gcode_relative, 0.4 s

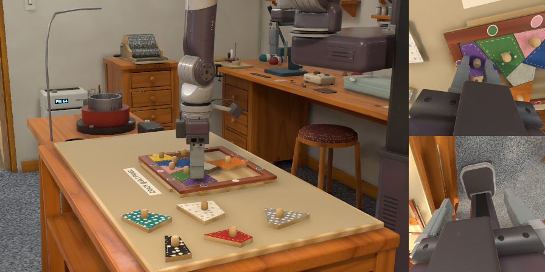R 348 -26 1103, 0 0 -100, 0 -100 0, 94. L 79 543 893, 0 0 -100, 81 -59 0, 28. Base. Camera -833 1272 1281, 75 -61 -26, -63 -77 0

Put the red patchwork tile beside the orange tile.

T2 G91 G1 X-8.4 Y38.0 Z32.4 A0.0 B0.0 C-0.5 S27.7
